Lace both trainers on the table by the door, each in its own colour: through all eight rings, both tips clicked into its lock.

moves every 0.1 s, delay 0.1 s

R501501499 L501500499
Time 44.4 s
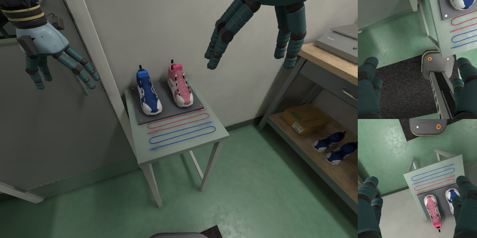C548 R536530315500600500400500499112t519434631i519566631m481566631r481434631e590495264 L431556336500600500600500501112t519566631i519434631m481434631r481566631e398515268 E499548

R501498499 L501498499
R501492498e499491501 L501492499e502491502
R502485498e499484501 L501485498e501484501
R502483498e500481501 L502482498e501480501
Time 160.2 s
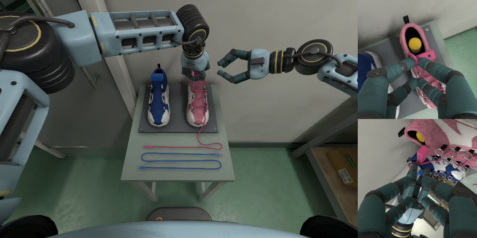C556 R542578355419544540500567426012t519486631i519514631m481514631r481486631e625551264 L521591364516591538593499462001t519507631i519490631m481494631r481505632e447532300 E500555

hold
hold
L498507499
L498508499
hold
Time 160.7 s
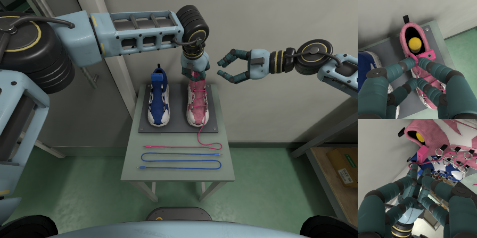C556 R542578355419544540500567426012t519486631i519514631m481514631r481486631e625551264 L521591364516591538593499462001t519507631i519490630m481494631r481505632e447532300 E500555

L499508498
hold
hold
L499506499
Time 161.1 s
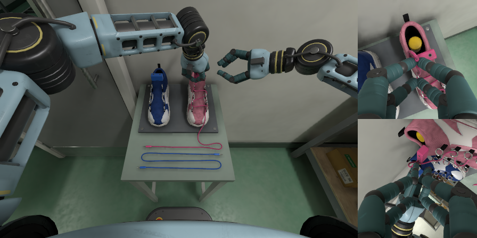C555 R542578355419544540500567426012t519486631i519514631m481514631r481486631e625551264 L521592364516591537593499462000t519506630i519491630m481494631r481505632e447533300 E500555

hold
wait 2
L500502500
L500501500
L500500500
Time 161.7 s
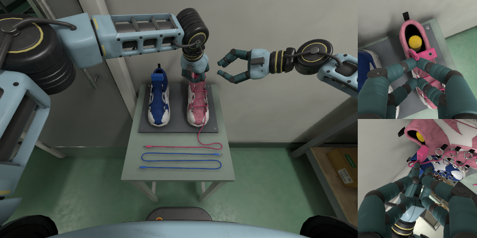C555 R542578355419544540500567426012t519486631i519514631m481514631r481486631e625551264 L521592364516592537593499462000t518505629i519493629m481494631r481505632e448533300 E500555

hold
hold
L499501498
hold
hold
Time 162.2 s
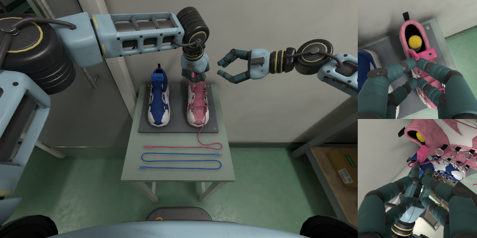C556 R542578355419544540500567426012t519486631i519514631m481514631r481486631e625551264 L521592364516592537593499462000t518504629i519493629m481494631r481505632e447533300 E500555

hold
Lr500481490
Lt500494497i500513494r500482490
Lt500499499i500507497m500511494r500490494
Lt500506501i500498500m500499498r500502498
Lt500511502i500492502m500492500r500508500
Lt500511502i500491502m500492500r500508500
